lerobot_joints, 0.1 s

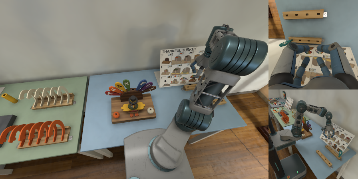R joints 48 -19 8 106 13 57 -87, 477 -354 206, 6 -18 -98, 70 70 -9, 41, tips 0 -30 158, 31 0 158, 0 30 158, -31 0 157. Torso joints 580. Base. Head -7 54. Camera 12 153 742, 58 -8 -81, -13 -99 0
{"j1.pos": 48.3, "j2.pos": -19.0, "j3.pos": 7.6, "j4.pos": 106.5, "j5.pos": 13.4, "j6.pos": 57.3, "j7.pos": -86.6, "grip.pos": 26, "thumb_x.pos": 0.0, "thumb_y.pos": -30.2, "thumb_z.pos": 157.7, "index_x.pos": 30.6, "index_y.pos": 0.0, "index_z.pos": 157.6, "middle_x.pos": 0.0, "middle_y.pos": 30.1, "middle_z.pos": 157.5, "ring_x.pos": -30.7, "ring_y.pos": 0.0, "ring_z.pos": 157.4, "t1.pos": 579.7, "forward.pos": 0.0, "left.pos": 0.0, "turn_left.pos": 0.0, "pan.pos": -7.5, "tilt.pos": 54.1}

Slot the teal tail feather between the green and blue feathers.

{"j1.pos": 50.7, "j2.pos": -15.8, "j3.pos": 16.4, "j4.pos": 97.2, "j5.pos": 12.5, "j6.pos": 57.6, "j7.pos": -91.4, "grip.pos": 26, "thumb_x.pos": 0.0, "thumb_y.pos": -30.3, "thumb_z.pos": 157.7, "index_x.pos": 30.7, "index_y.pos": 0.0, "index_z.pos": 157.5, "middle_x.pos": 0.0, "middle_y.pos": 30.0, "middle_z.pos": 157.6, "ring_x.pos": -30.8, "ring_y.pos": 0.0, "ring_z.pos": 157.4, "t1.pos": 579.6, "forward.pos": 0.0, "left.pos": 0.0, "turn_left.pos": 0.0, "pan.pos": -7.5, "tilt.pos": 54.1}
